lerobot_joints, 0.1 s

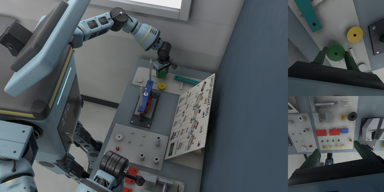R joints 83 62 -76 131 86 -95 68, 321 -260 254, 0 0 -100, 0 -100 0, 110. L joints 82 57 -110 69 94 -57 -38, 460 491 41, 0 1 -100, -77 -64 -1, 55. Torso joints 519. Base. Camera 432 -503 1182, -5 58 -81, 100 9 1
{"right_j1.pos": 82.6, "right_j2.pos": 62.3, "right_j3.pos": -76.2, "right_j4.pos": 131.5, "right_j5.pos": 85.9, "right_j6.pos": -95.2, "right_j7.pos": 68.3, "right_grip.pos": 100, "left_j1.pos": 82.3, "left_j2.pos": 56.9, "left_j3.pos": -109.7, "left_j4.pos": 69.0, "left_j5.pos": 93.6, "left_j6.pos": -57.3, "left_j7.pos": -37.7, "left_grip.pos": 50, "t1.pos": 519.3, "forward.pos": 0.0, "left.pos": 0.0, "turn_left.pos": 0.0}

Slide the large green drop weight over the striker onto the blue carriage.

{"right_j1.pos": 82.7, "right_j2.pos": 62.4, "right_j3.pos": -76.2, "right_j4.pos": 131.6, "right_j5.pos": 85.9, "right_j6.pos": -95.2, "right_j7.pos": 68.3, "right_grip.pos": 100, "left_j1.pos": 86.3, "left_j2.pos": 64.2, "left_j3.pos": -112.2, "left_j4.pos": 86.3, "left_j5.pos": 86.7, "left_j6.pos": -58.0, "left_j7.pos": -26.3, "left_grip.pos": 40, "t1.pos": 518.9, "forward.pos": 0.0, "left.pos": 0.0, "turn_left.pos": 0.0}
